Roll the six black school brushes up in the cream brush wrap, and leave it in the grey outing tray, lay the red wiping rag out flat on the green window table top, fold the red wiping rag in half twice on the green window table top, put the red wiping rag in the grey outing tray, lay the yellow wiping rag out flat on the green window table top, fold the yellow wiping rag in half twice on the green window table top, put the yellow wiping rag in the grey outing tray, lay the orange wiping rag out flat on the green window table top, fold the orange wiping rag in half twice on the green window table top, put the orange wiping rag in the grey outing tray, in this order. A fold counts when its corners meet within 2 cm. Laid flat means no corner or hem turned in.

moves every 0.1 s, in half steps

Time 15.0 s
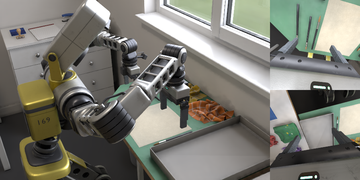C530 R523652469500600500455500589110e482613411 L484691585501600500544499410110e432643635

L497500501501500503500
L500500500
L502500501500500500500
hold
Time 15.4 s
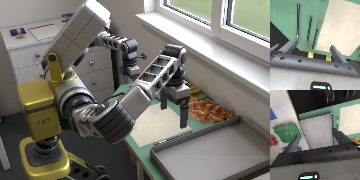C530 R523652469500600500455500589110e482613411 L484691585500600500544500410110e432643635

L500500500
R499502504504500501500
R496504511509502503500
R493508521517504506500e498510493
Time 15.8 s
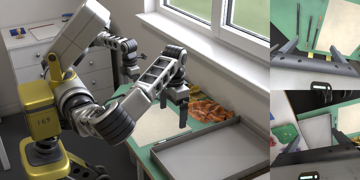C530 R523652470498600505456495589110e482614411 L484691585500600500544500410110e432643635

R490510530527504509500e495514490
R487508538533506514500e496522486
R486504548541508516500e499528485
R484500558547510518500e499532483
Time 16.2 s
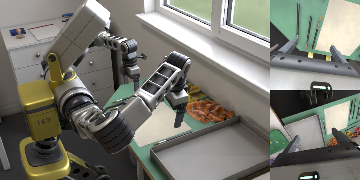C530 R520654479489595531462468587110e482618408 L484691585500600500544500410110e432643635

R484490566554512523500e500538481
R484478571559516526500e502544482
R489464575565520533500e504550482
R495448576569522538500e508556484
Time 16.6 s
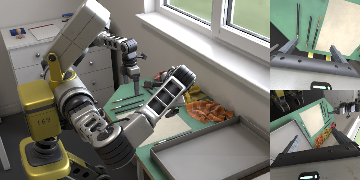C530 R517648495478568570484427566110e482627404 L484691585500600500544500410110e432643635

R505434573572524543500e514558490
R516422565572526550500e515560493
R532414555573528559500e518564496
R548412544570530568500e525566502
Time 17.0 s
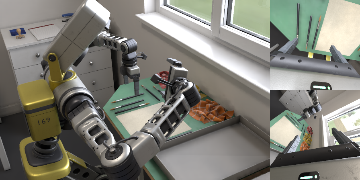C530 R521631508479514597528406519110e485639403 L484691585500600500544500410110e432643635

R564420535567528578500
R579436529560526584500
R592460529551524591500e539562522
R598490535542518599500e543552529
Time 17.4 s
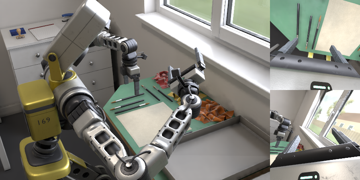C530 R538619514504467594579443477110e492653406 L484691585500600500544500410110e432643635

R593524551532512606500e548546540
R580560569518506610500e548546544
R554592588504500611500e550538551
R525616601491494607500
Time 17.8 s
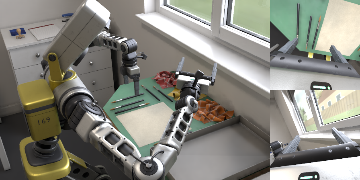C530 R553634530533474591594519471110e502662415 L484691585500600500544500410110e432643635

R496632604477490598500
R482632591465492585500
R474624569455494571500
R473614543449498557500
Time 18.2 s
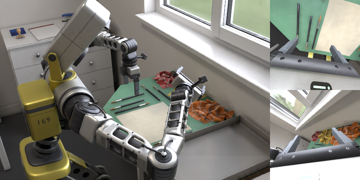C530 R549661548531520593571560464110e512663427 L484691585500600500544500410110e432643635

R473602523447500545500
R475592506445502536500
R472582495445502532500e526474541
R468572483446500528500e523468537
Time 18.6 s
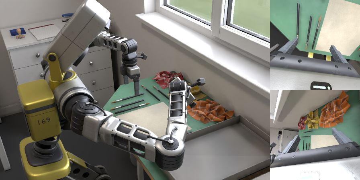C530 R543680549521561576554558439110e518660436 L484691585500600500544500410110e432643635

R467560472447500526500e519470532
R468550464448500522500e517470536
R468540457449500519500
R469530454451500515500
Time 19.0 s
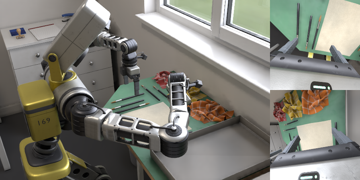C530 R536690541510587548547539421110e521654443 L484691585500600500544500410110e432643635

R474520453454500512500e511472529
R478512454458500511500e508470526 Le500498500
R479506457463500510500e507474523
R483502458466500507500e505474523
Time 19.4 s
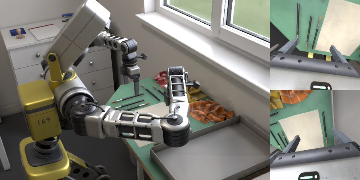C530 R531692531503598520544517412110e523648448 L484691585500600500544500410110e432643635

R485498463471500505500
R490496467475500504500
R492494474480500504500
R494496481485500501500
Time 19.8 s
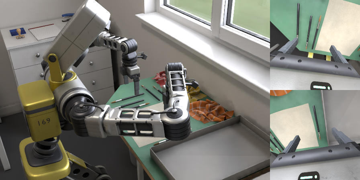C530 R529691525500600503544503410110e524645451 L484691585500600500544500410110e432643635

R496498488489500501500
hold
hold
R500510500500500500483 L500512500500500500483
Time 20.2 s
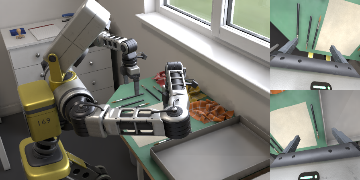C530 R529691523500600500544500410109e524644452 L484691585500600500544500410110e432643635

R501524498500500500466 L501524498500500500466
R501538498 L499536497
R499544497500502500483 L499542497500502500483
R499548497 L499550497
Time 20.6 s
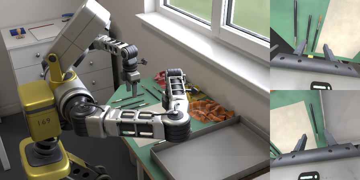C530 R529699523500600500543500410059e524647451 L484699585500600500544500410059e432646635

R499550497500500500482e500516494 L499552497500500500483
R501548498500500500500e501512498 L499550497
R501544498500500500483 L499546497500500500482
R501540498 L499538497
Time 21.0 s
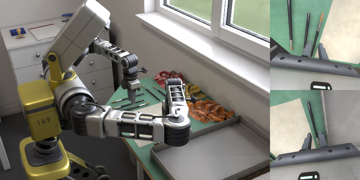C530 R528709523500600500544500410024e524651451 L484710584500600500544500410024e433651635

R501530498 L501528498
R498516499 L500516500
R500506500 L500506500
hold
R500500500
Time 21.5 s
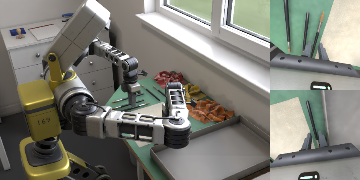C530 R529712522500600500544500410024e524653451 L484713584500600500544500410024e433653635

R500500500500502500496 L500500500500502500496
R500506500 L500506500
R500512500500500500500 L500512500
R499518502 L503518499
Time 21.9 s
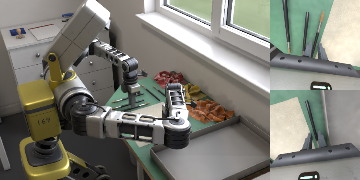C530 R529714522500600500543500410020e524653451 L484714584500600500543500410020e433654635

R499522502 L503522499
R500520500 L500520500
R500516500500500500497 L500516500500500500497
R500510500
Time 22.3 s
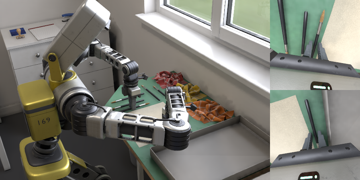C530 R529718523500600500543500410017e524655451 L484718584500600500543500410016e433656635

R500504500
L500500500
R500500500500500500496 L500502500500500500496
hold
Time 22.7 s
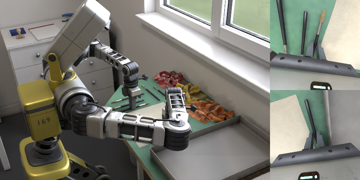C530 R529718523500600500543500410013e524655451 L484718584500600500543500410013e433656635

R500500500500500500497 L500500500500500500497
hold
R501500498500500500497 L500498500500500500497
hold
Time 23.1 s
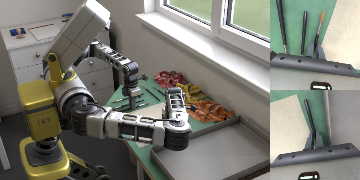C530 R529718523500600500543500410010e524655451 L484718584500600500543500410010e433656635

L500500500
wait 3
R499492502 L500498500
R499484502 L500496500
R497476503500508500500 L500492500
